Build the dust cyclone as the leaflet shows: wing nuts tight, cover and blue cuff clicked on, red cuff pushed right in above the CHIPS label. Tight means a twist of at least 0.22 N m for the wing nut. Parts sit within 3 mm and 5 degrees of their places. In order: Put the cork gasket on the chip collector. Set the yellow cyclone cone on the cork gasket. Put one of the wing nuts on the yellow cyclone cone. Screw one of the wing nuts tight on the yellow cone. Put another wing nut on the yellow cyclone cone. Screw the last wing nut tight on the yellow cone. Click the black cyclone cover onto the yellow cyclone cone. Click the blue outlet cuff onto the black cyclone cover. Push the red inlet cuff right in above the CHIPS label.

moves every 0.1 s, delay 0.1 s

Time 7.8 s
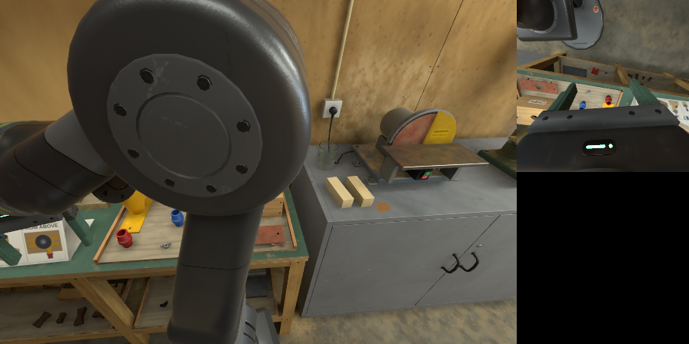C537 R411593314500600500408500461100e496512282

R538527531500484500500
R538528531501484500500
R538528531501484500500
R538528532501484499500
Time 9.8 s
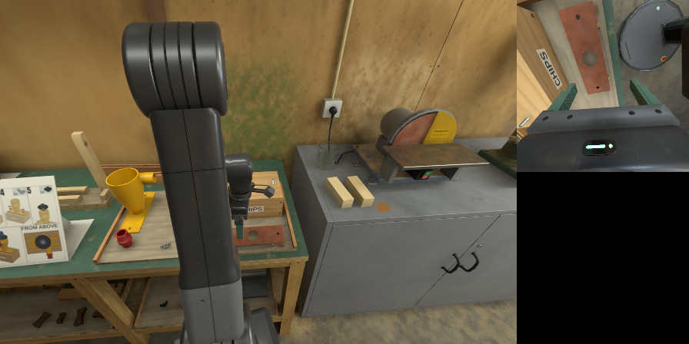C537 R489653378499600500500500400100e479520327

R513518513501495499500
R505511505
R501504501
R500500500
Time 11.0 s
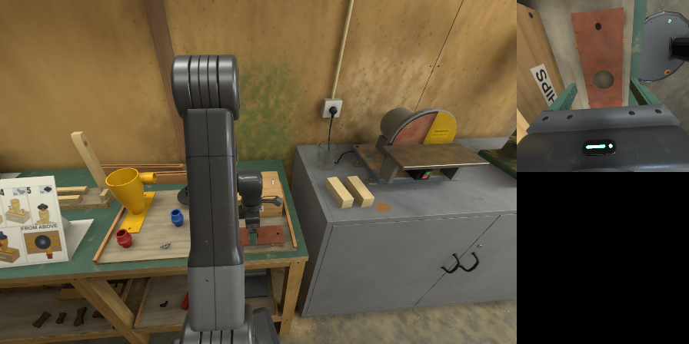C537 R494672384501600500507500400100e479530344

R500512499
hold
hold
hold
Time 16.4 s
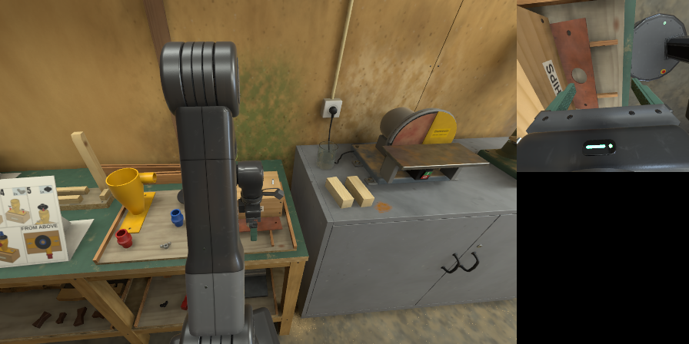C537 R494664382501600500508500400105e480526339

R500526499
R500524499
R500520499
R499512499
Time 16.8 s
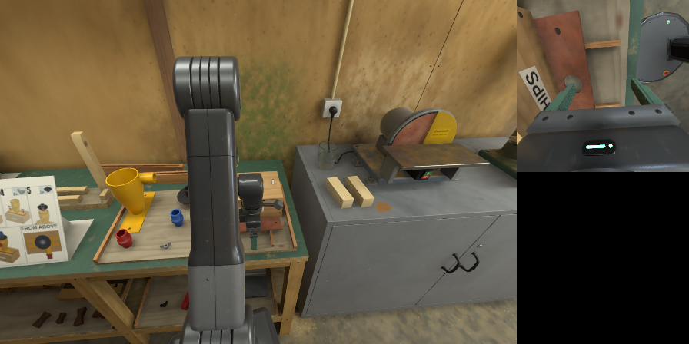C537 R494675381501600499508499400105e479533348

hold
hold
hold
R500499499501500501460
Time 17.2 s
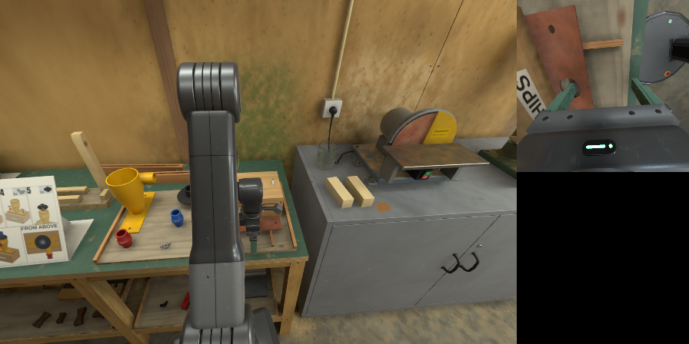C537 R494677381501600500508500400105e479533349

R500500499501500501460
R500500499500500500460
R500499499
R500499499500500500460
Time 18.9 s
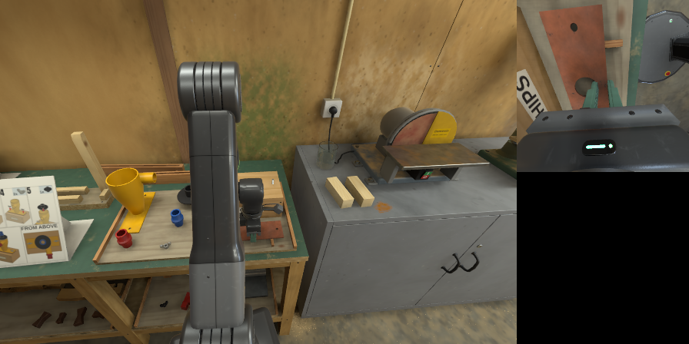C537 R494677381500600500508500400017e480533348

R500500495
R500500496
hold
hold
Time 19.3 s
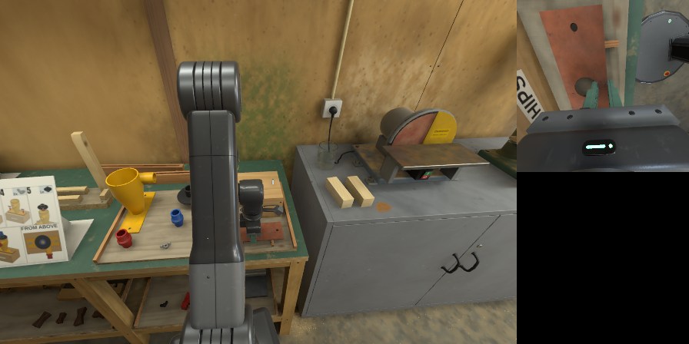C537 R494677380500600500508500400017e480533348

R500500499
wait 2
R500487500
R500474501
R500462501
R500456502
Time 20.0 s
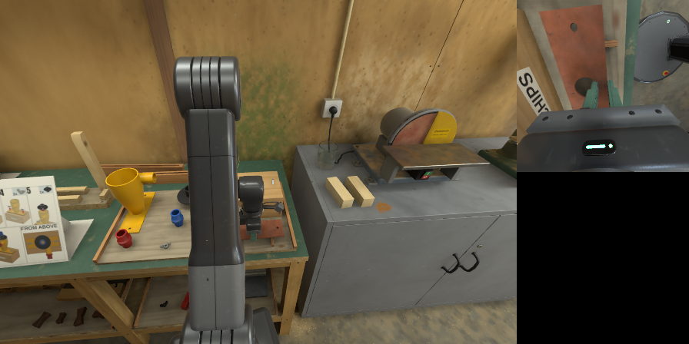C537 R495670380500600500508500400017e480527339

R500453504
R500454507
R499460518
R498468529
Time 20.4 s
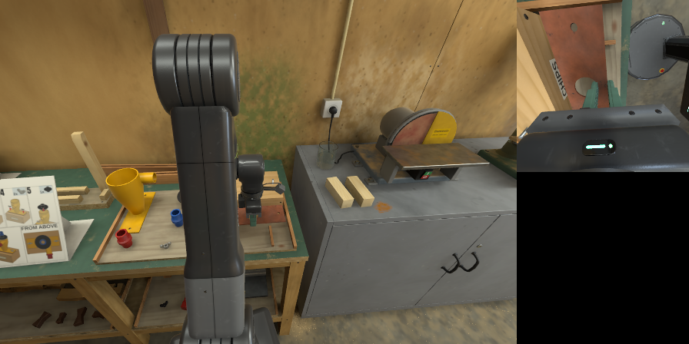C537 R495651383500600500508500400017e481520326

R497477538
R496484543
R495488545
R495489544
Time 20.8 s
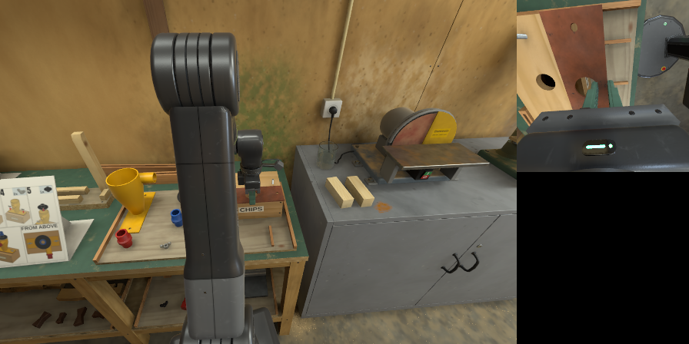C537 R493641400500600499508499400017e480523332

R494489543501501500500
R494490540
R497498529
R500507517
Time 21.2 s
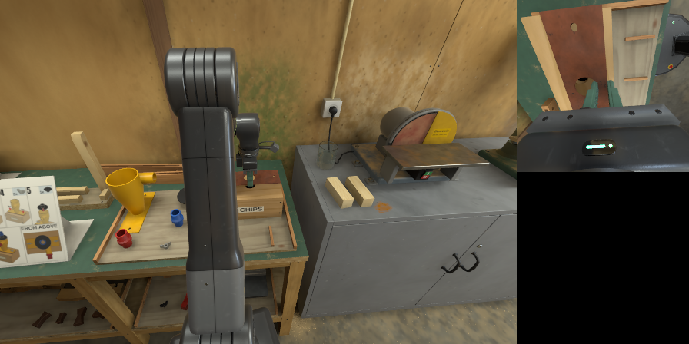C537 R491638417500600500508500400017e479529342

R501510507
R501508501500500500500
R500507499
R500506499
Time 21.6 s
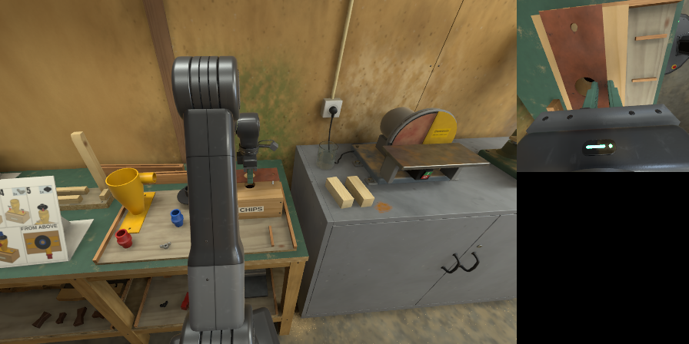C537 R492642420500600500508500400017e479531345

R500504499
hold
hold
hold
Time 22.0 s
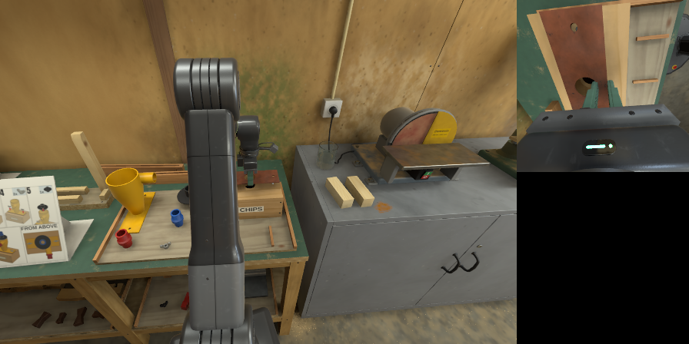C537 R492643421500600500508500400017e479531346

hold
R499501499
R499503498
R499505498
R500505499
R500505499
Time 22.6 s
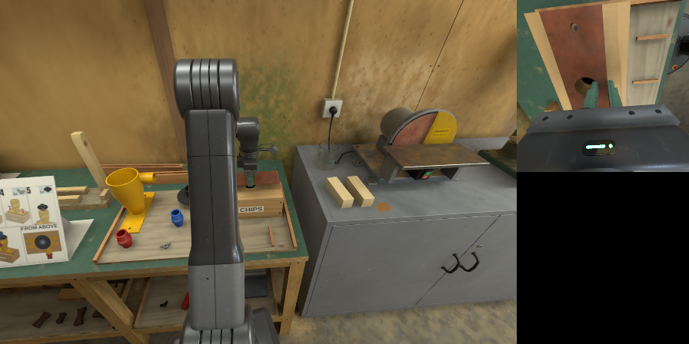C537 R491645420500600500508500400017e479532347

R500505499
R499505499
R499504499
R500504499
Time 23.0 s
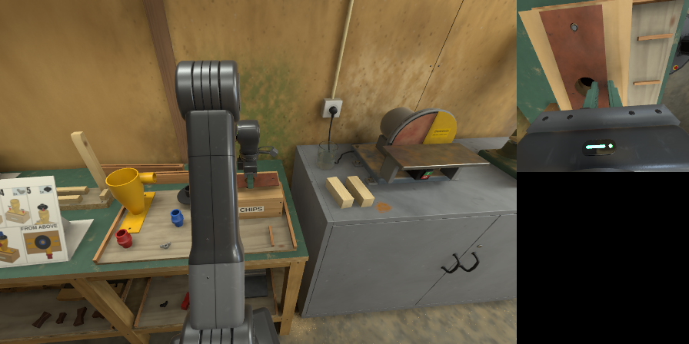C537 R491648420500600499508499400017e479533348

R500505499
R500505499
R500505499
R500505498
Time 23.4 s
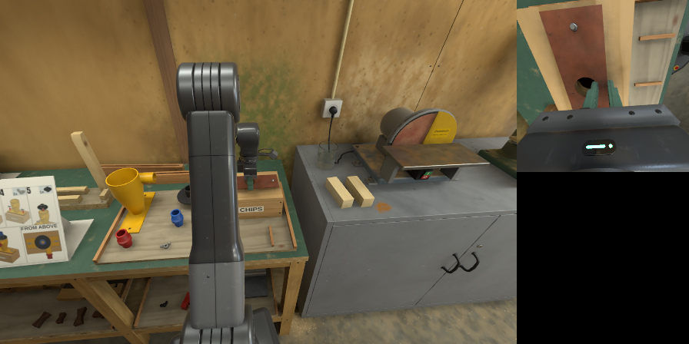C537 R491650420500600500508500400017e479534349

R500505498
R499505499
R499504499
R500502499
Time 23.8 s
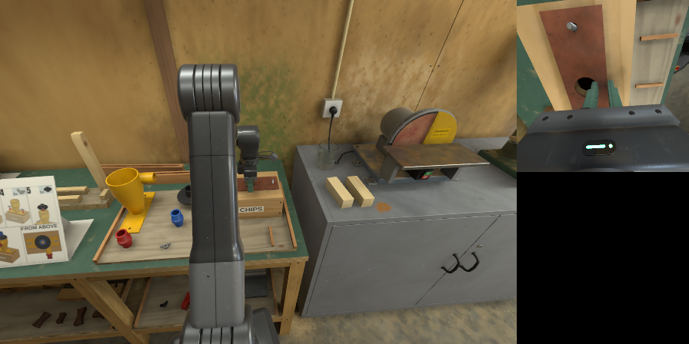C537 R491652420500600500508500400017e479535350

R500500499
hold
hold
R500500499500500500515
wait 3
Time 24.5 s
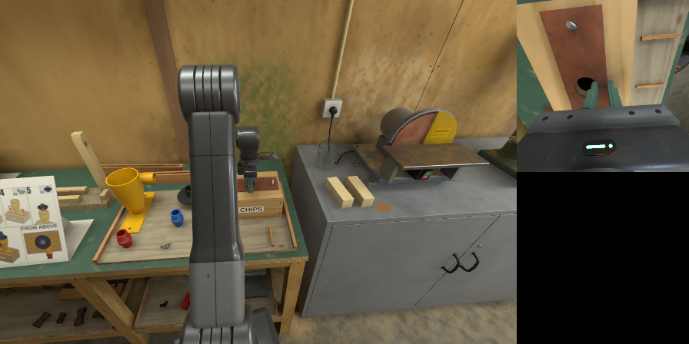C537 R491653420500600500508500400021e479535350

hold
hold
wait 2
R497494499
R491483499500499500500
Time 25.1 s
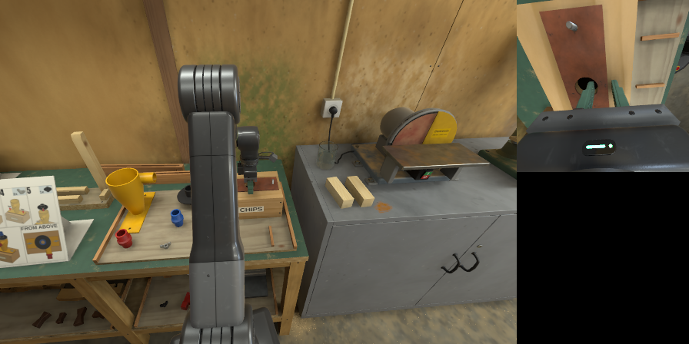C537 R491652420500600499508499400032e479534350

R479477498501495500500
R463480497500488500500
R452485497500483500500
R447488497500481500500
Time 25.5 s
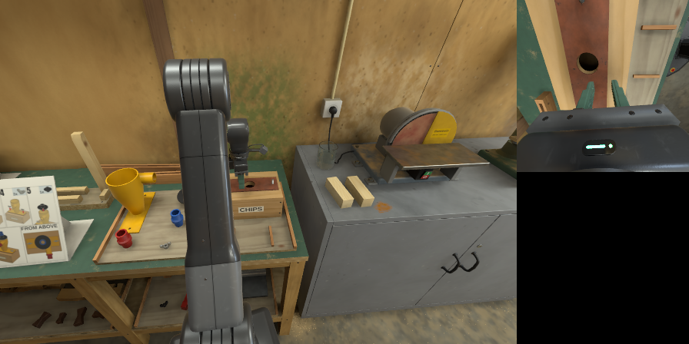C537 R477644420500600500523500403032e473531345

R446487497500481500500
R445487497500481500500
R446488497500481501500
R446489497500480501500
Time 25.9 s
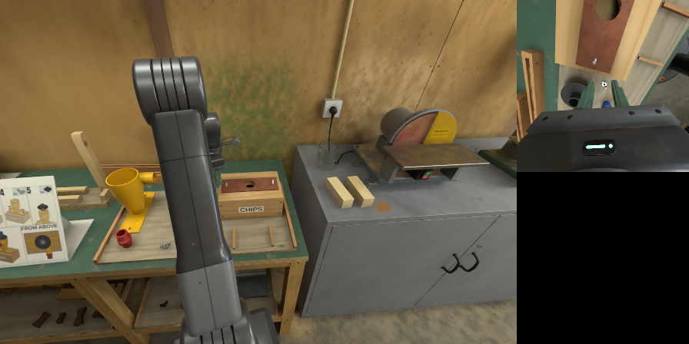C537 R454639419500600500549500413032e463530341

R446489497500480501500
R446489497500481500500
R446489497500481500500
R446490497500481501500
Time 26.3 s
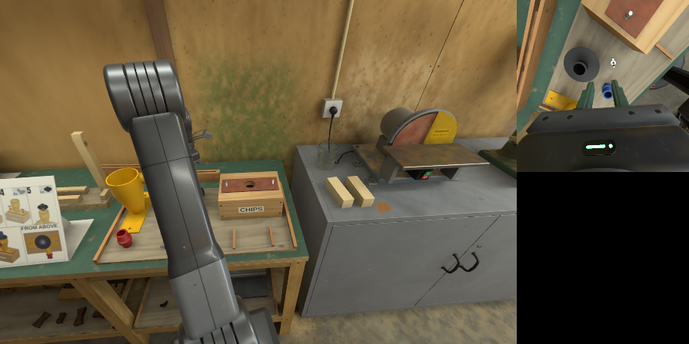C537 R434635418501600500569499428032e456531340

R446490497500481501500
R447490498500481501500
R446491498500481500500
R446492498500482500500
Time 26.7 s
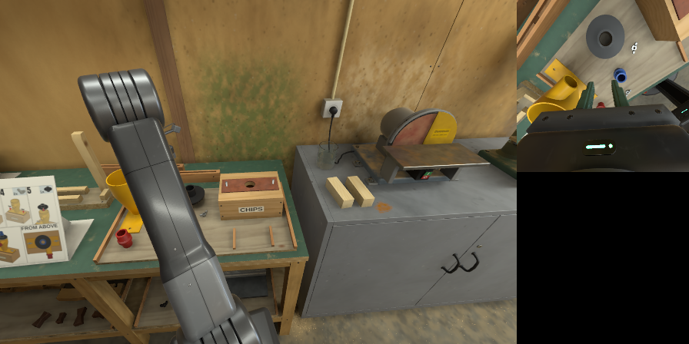C537 R408631418501600500589499454032e443536340

R446492497500482501500
R447492498500481501500
R447492498500481501500
R446493498500481501500
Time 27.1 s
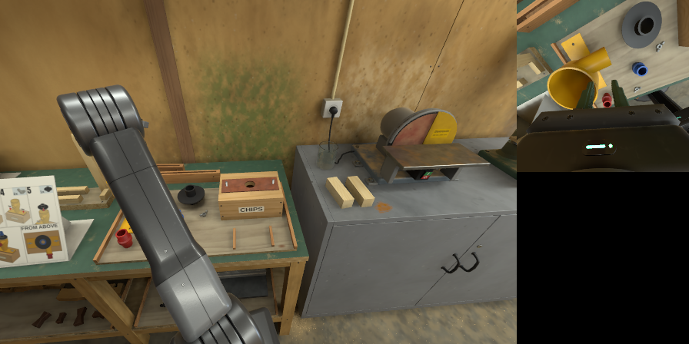C537 R384627417500600500598499480032e431544341

R447493498500482501500
R450493498500483500500
R460497499500486500500
R473504498500492501500
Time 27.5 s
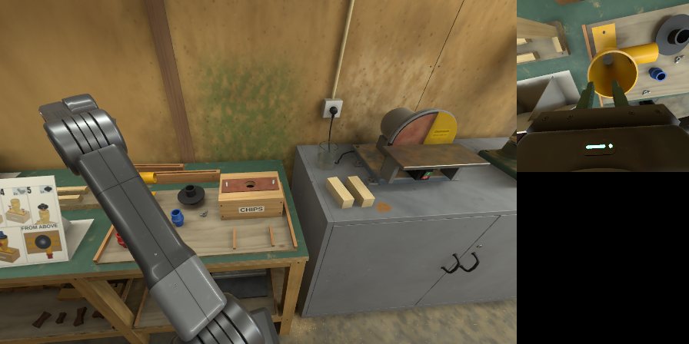C537 R363625417501600500600499504032e419556343

R486507498501497501500
R495504499501499501500
hold
hold
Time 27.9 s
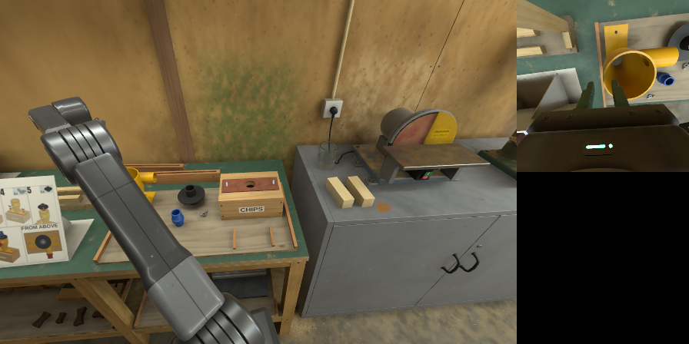C537 R359628416500600500600500508032e416559343

hold
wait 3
R503498499
hold
hold
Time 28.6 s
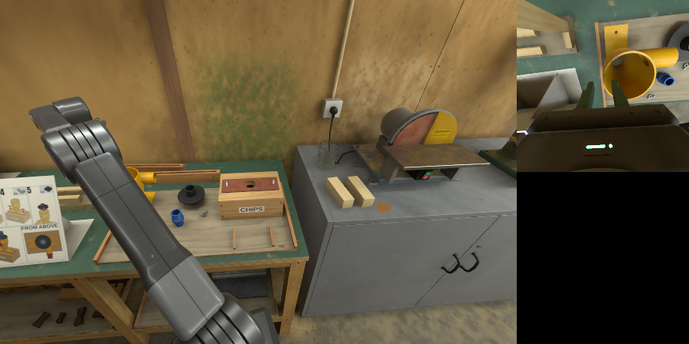C537 R360627416500600500600500507032e417559343

hold
R502510499
R503520498500499500500
R502525498
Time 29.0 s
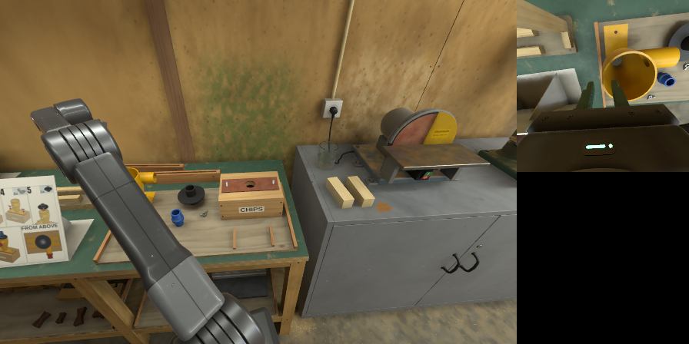C537 R360632416500600500600500508032e416559343

R502524499
R502522499
R501518500
R501510499
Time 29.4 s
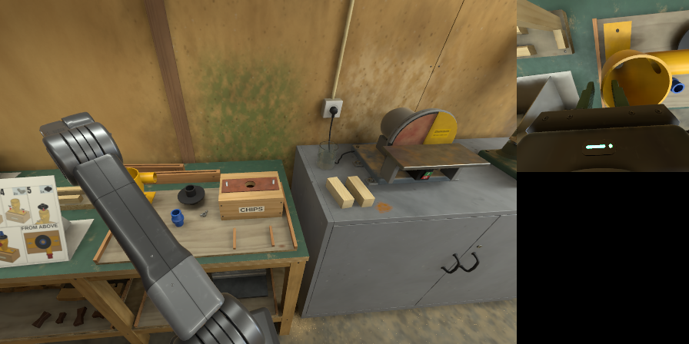C537 R360641416500600500600500508032e415561344

R501503499
hold
hold
R501499499500500500468
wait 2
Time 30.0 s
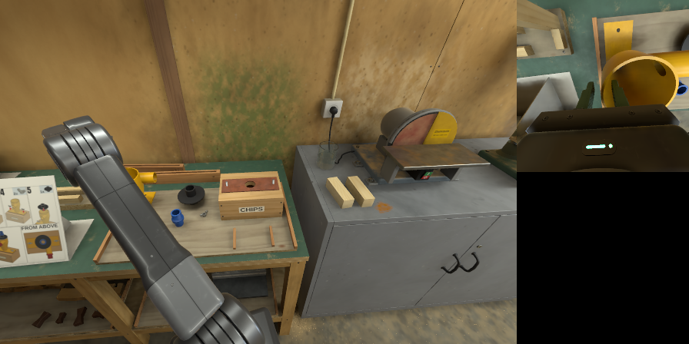C537 R360643416500600500600500508032e415561344

hold
hold
hold
hold
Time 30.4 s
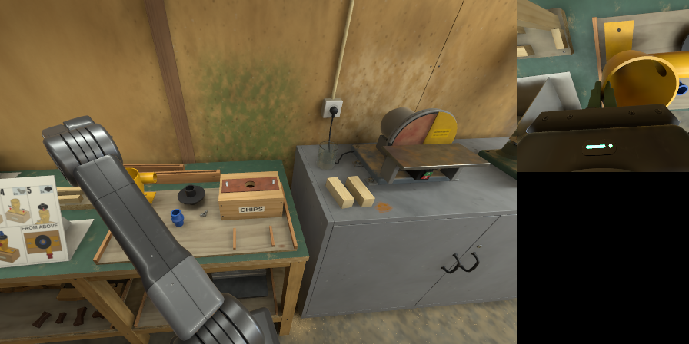C537 R360643416500600500600500509004e415561344

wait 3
R502497500
R505486500500502500500
R509473500500504500500
R513458499500507500500
R517450500500509500500
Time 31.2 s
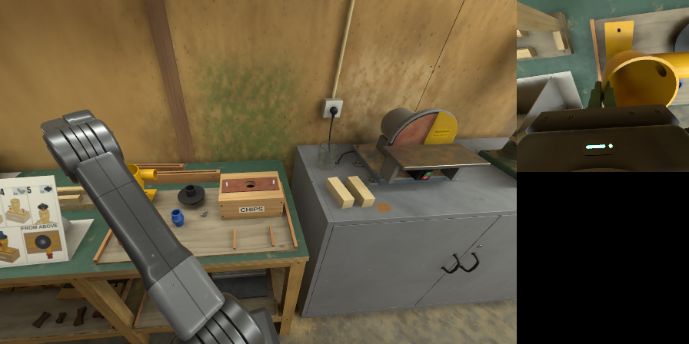C537 R363633416499600500600501502004e418557343

R526451502501511499500
R536459505501513499500
R545470507500515500500
R551478509500516500500
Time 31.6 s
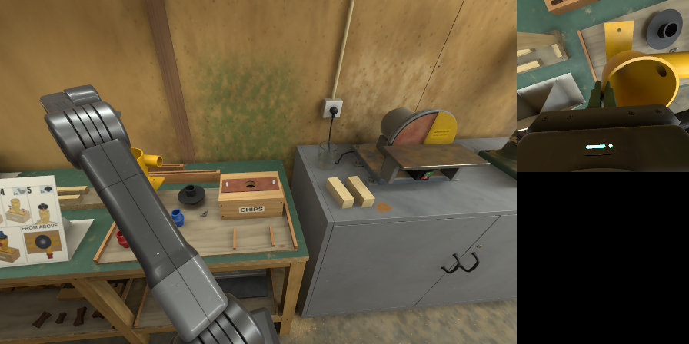C537 R377616418499600500599501483004e428546341

R554484510500517499500
R555485510500517499500
R555486510500517499500
R555486510500517499500
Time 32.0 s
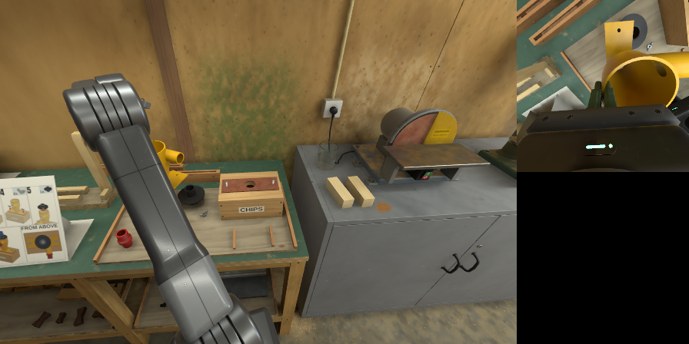C537 R399610423499600500591501459004e441538340

R554487510500517499500
R554488510500517499500
R555489510500517499500
R555489511500517500500
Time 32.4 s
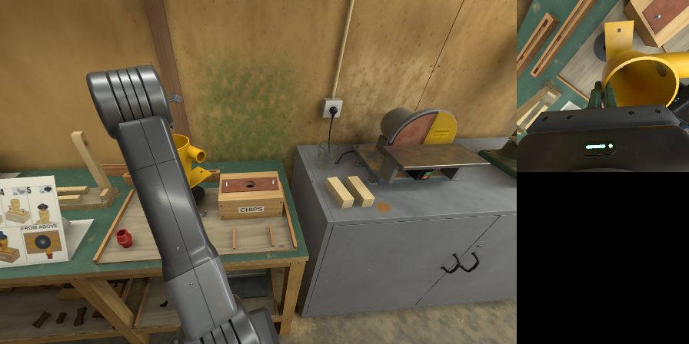C537 R422606427500600501578501437004e452533340

R555490511499518500500
R555491510499518499500
R555492510500517499500
R554493510500517499500
